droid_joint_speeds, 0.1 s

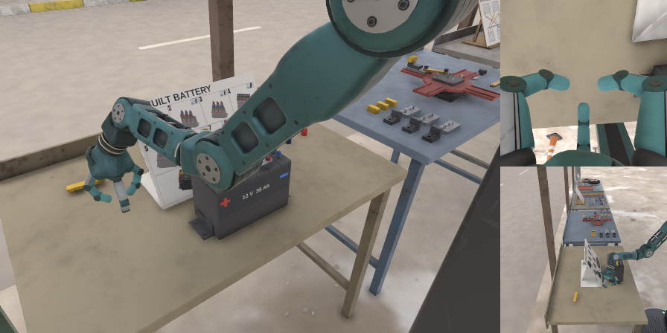R joints -18 33 62 27 -65 135, 570 211 111, 0 0 -100, -52 -85 0, 42, tips 0 -30 137, 25 15 136, -26 15 137. Torso joints 828. Base. Camera -135 284 664, 70 -43 -57, -52 -85 1

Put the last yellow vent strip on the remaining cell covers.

[0.02, 0.07, -0.15, 0.03, 0.06, -0.05, 0.71, 0.000, 0.000, 0.000, 0.000, 0.000, 0.000, 0.000, 0.000, 0.000, 0.000, 0.031, 0.000, 0.01]
